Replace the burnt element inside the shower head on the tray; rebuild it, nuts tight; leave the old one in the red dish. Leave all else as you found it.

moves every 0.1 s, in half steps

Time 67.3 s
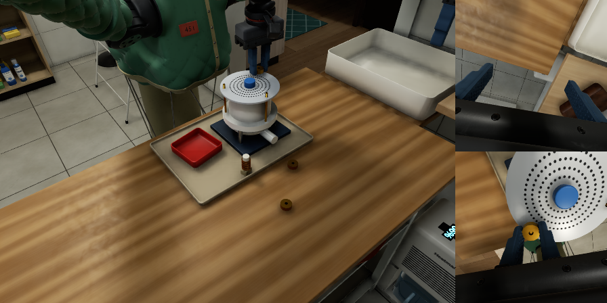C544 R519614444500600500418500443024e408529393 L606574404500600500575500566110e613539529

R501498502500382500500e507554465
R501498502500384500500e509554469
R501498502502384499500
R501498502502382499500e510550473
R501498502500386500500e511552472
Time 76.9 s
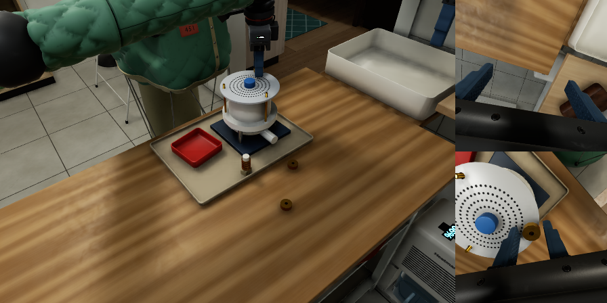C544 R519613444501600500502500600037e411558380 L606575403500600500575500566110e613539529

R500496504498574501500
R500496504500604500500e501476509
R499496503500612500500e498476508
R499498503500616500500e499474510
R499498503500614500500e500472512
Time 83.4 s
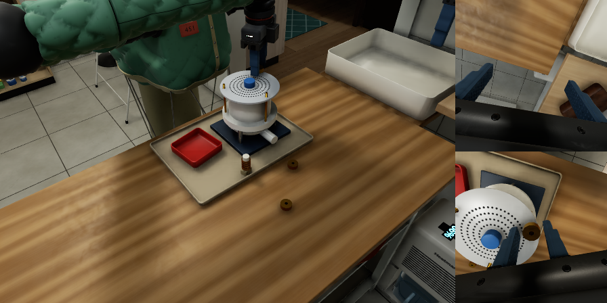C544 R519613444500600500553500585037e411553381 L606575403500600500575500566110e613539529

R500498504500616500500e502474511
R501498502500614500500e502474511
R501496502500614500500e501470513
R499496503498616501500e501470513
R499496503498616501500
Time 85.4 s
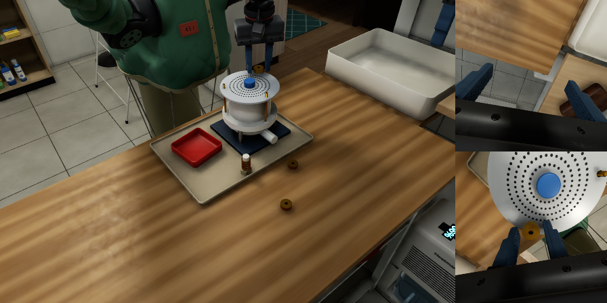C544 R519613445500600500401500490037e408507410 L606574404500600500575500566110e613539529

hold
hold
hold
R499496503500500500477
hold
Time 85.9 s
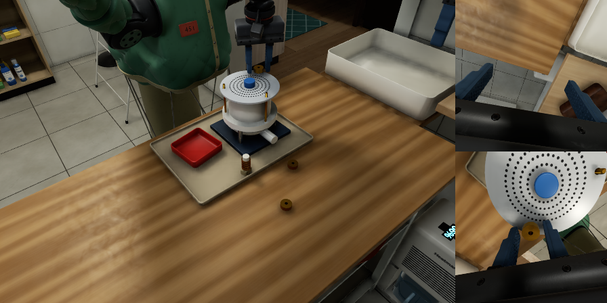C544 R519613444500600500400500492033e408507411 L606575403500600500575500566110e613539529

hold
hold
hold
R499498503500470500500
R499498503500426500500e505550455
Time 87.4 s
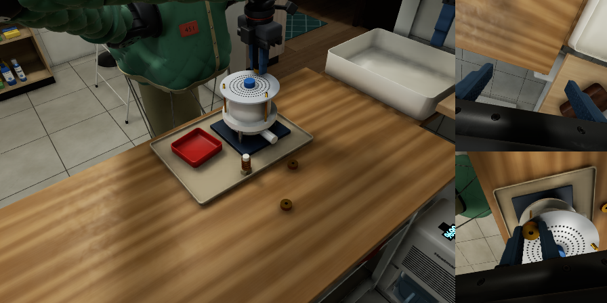C544 R519613444500600500567500426024e408535390 L606574403500600500575500566110e613539529

R500498504500384500500e513554471
R500498504501384502500
R500496504501386502500e512550474
R500496504500386500500
R500494504500384500500e513548478
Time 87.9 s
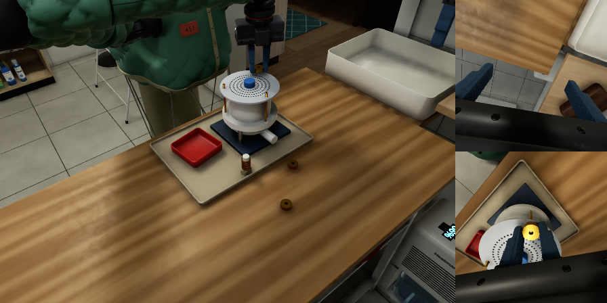C544 R519613444500600500599500511024e409546385 L606575403500600500575500566110e613539529

R500494504500382500500
R500492504501384502500e514546480
R500492504500386500500e513544483
R499490503500386500500e514544485
R498490504500384500500e515542486
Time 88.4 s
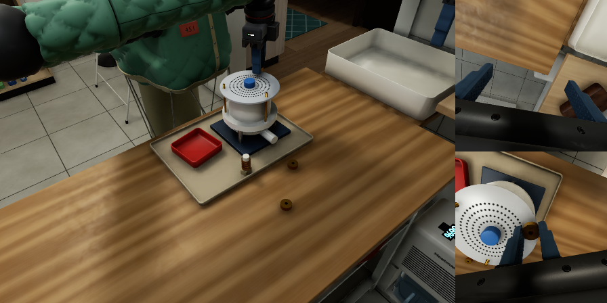C544 R519612444500600500531500595024e411555381 L606574404500600500575500566110e613539529

R499494503500414500500e512534488
R500498504500456500500
R499498503
hold
hold
R499490503
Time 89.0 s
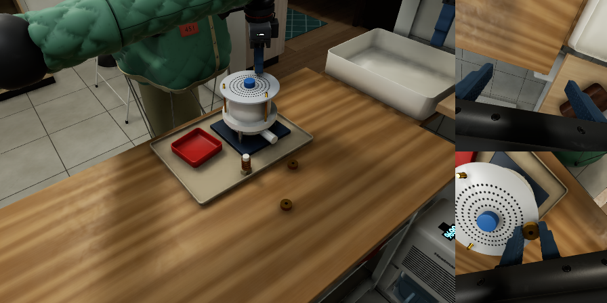C544 R519612444501600500502500600024e412559379 L606575404500600500575500566110e613539529

R499478503e504484507
R501472495498516501500e493450519
R503470482498538501500e478416534
R504472465500556500500e470412539
R506474445500566500500e471440529
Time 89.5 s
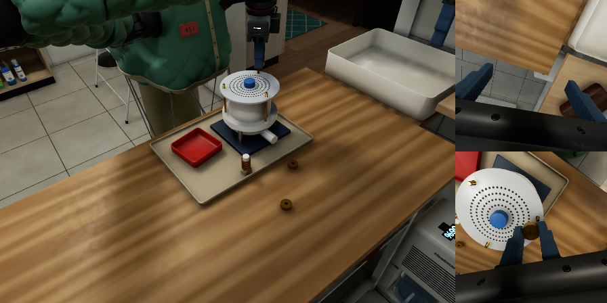C544 R520606440500600500526500597024e406543386 L606574404500600500575500566110e613539529

R507478435500570500500e478476513
R509482415500580500500e481494504
R511486395500592500500e483498503
R512496388497598499500e488502500
R512510388497600499500e499506498
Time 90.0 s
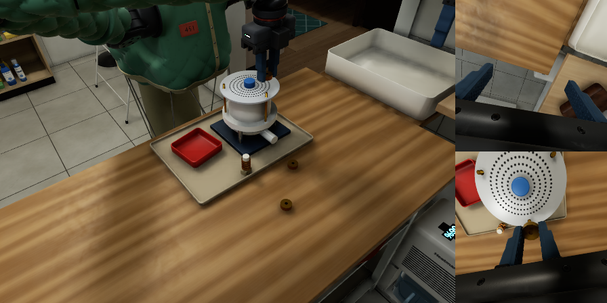C544 R522603416500600501585500552024e399539389 L606575403500600500575500566110e613539529

R511530391498602501500e506508494
R511550398498600501500e515512491
R510570412497600499500e523516488
R509586427497600499500e527520486
R507598446497598499500e533522485
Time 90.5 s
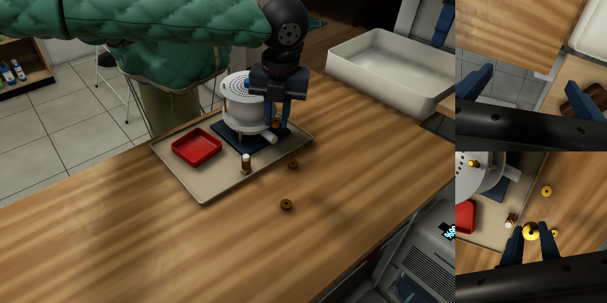C544 R525618390500600500593500464024e400541388 L606575403500600500575500566110e613539529

R504608460498600501500e537524484
R503606477500600500500e541522487
R503600489499598498500e544520488
R501580497499588498500e540514490
R498560501498572501500e537512492
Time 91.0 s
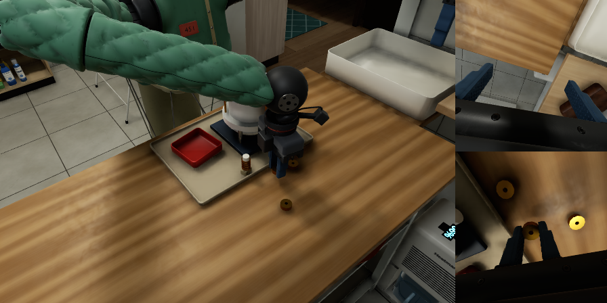C544 R526645383500600500532500405024e407544385 L606575403500600500575500566110e613539529

R499538503500544500500
R500524504
R499512503
hold
hold
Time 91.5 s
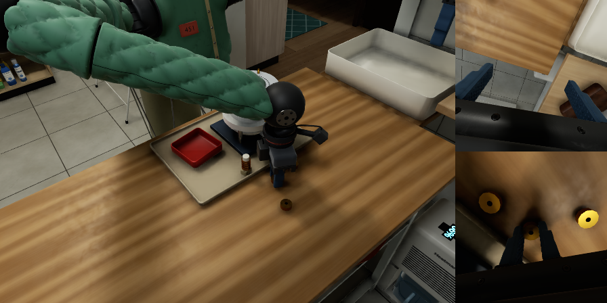C544 R525651383500600500513500401024e409545385 L606574404500600500575500566110e613539529

R501498502498500501527
hold
hold
hold
R499488503
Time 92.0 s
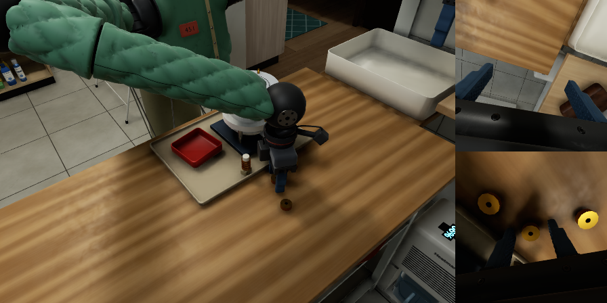C544 R526651383500600500513500401051e409545385 L606575403500600500575500566110e613539529

R499470503
R500444504500502500500
R500414507500510500500
R499392510500520500500e489468516
R495380519500530500500e487462522
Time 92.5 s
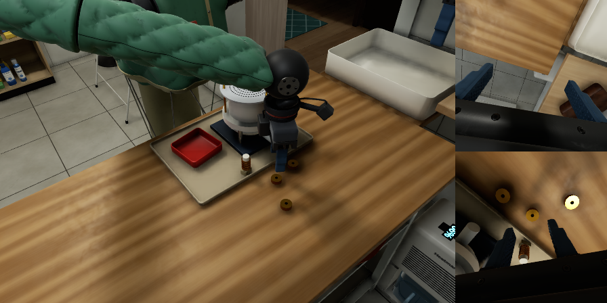C544 R525632384500600500503500400051e405538389 L606574404500600500575500566110e613539529

R490384534500538500500e489454528
R487388552500548500500e490444534
R483396569500556500500e491440538
R477416586500560500500e487452533
R472438601501562502500e485478518
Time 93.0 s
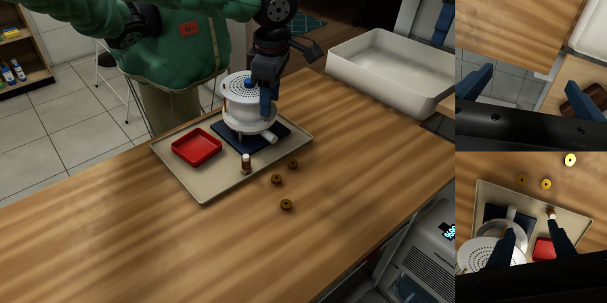C544 R521607401501600500457500410051e398523399 L606574404500600500575500566110e613539529

R469458612501560502500e488478519
R470480616501556502500e497468525
R471502611500548500500e503476517
R475518597500540500500e509504495
R481526565501528502500e514514485
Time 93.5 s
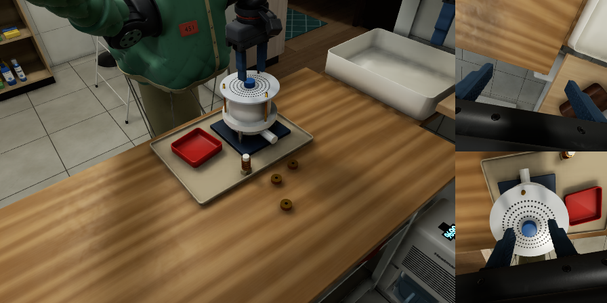C544 R513606428500600499422500437051e393517404 L606574404500600500575500566110e613539529

R492524533503518501500
R498514515
hold
R500496504500500500500
hold
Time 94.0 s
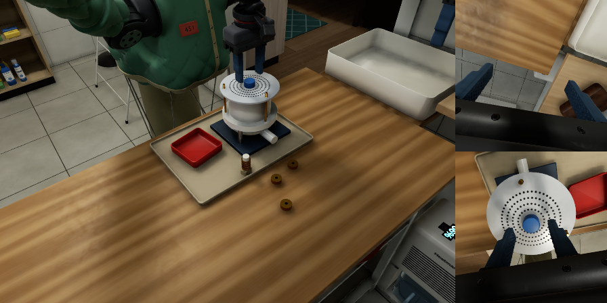C544 R513608430500600500419500442051e394517404 L606575403500600500575500566110e613539529

R499502503
R499514503
R501522502
R501520502
R500514504
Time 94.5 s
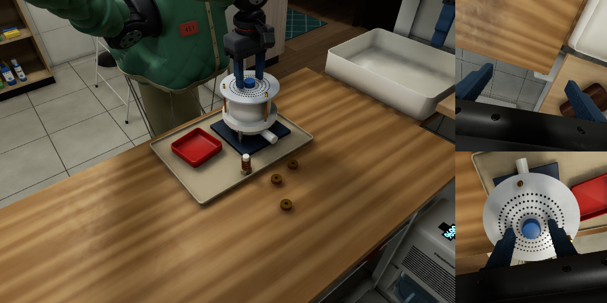C544 R513612430500600500419500442051e395518403 L606575403500600500575500566110e613539529

hold
hold
hold
R501498502500500500467
hold
hold
